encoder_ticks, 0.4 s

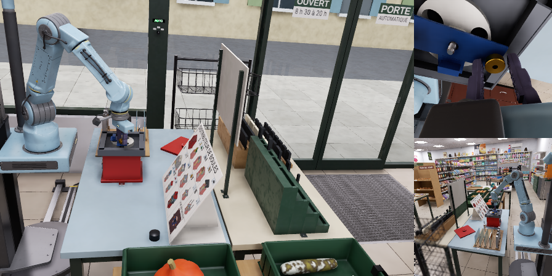R joints 54 20 25 119 -25 51 -66, 406 -225 985, 0 0 -100, 51 -86 0, 30. Torso joints 501. Base. Camera 433 -1578 1625, 22 88 -42, 98 -20 9
2658,2272,2333,3397,1764,2633,1300,30,501,0,0,2048

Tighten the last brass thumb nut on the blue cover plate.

2766,2289,2449,3398,1697,2647,863,30,501,0,0,2048
